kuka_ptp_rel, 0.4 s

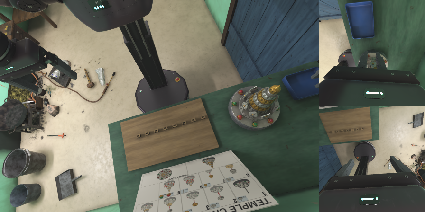R joints 158 45 -125 125 -81 46 159, 363 -199 456, 0 0 -100, 0 -100 0, 110. L joints 100 59 -126 48 -71 22 -18, 497 598 192, 0 0 -100, 99 -16 0, 24. Torso joints 871. Base. Camera 640 101 778, -35 -10 -93, 23 95 -19

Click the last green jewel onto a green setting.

END
